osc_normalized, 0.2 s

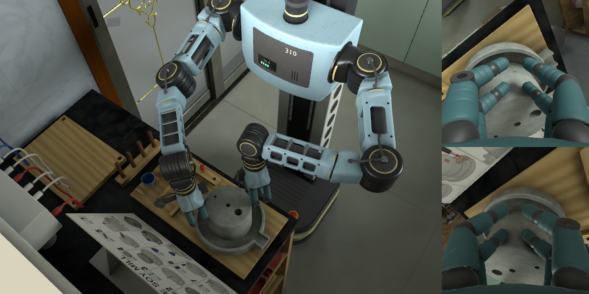R 582 37 914, 5 22 -97, -54 -81 -21, 16, tips 19 -16 131, 19 16 131, -19 16 131, -19 -18 131. L 437 136 917, 15 16 -98, 55 81 21, 15, tips 19 16 131, 19 -16 131, -19 -15 130, -19 18 131. Base. Camera 891 457 1996, -41 -39 -83, -61 79 -8

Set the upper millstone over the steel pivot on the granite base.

[-0.008, 0.000, -0.015, 0.000, 0.000, 0.000, 0.72, 0.000, 0.000, 0.000, 0.000, 0.000, 0.000, 0.000, 0.000, 0.000, 0.000, 0.000, 0.000, -0.004, -0.001, -0.009, 0.000, 0.000, 0.000, 0.72, 0.000, 0.000, 0.000, 0.000, 0.000, 0.000, 0.000, 0.000, 0.000, 0.000, -0.008, -0.008, 0.000, 0.000, 0.000]
